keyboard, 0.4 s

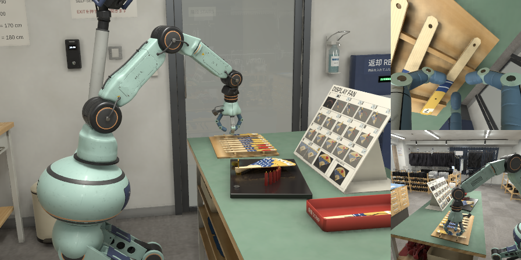R 144 418 1787, -2 98 18, -10 -18 98, 34, tips 0 -25 133, 21 13 133, -22 13 133. Base. Camera 452, -1 22 98, 100 3 0

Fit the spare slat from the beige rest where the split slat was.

> d1 f4 w1
